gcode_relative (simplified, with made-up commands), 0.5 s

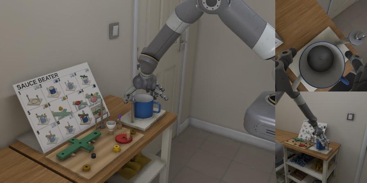R 705 1 104, 35 -30 -89, -60 -80 3, 131, tips 0 -78 175, 30 125 157, 0 77 178, -30 125 157. Camera -42 1059 669, 54 -75 -38, -80 -60 3

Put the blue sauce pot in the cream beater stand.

G91 G1 X-3.7 Y0.5 Z1.3 A0.0 B-0.3 C0.3 S128.4
M100 (thumb) 0.0 1.0 0.2
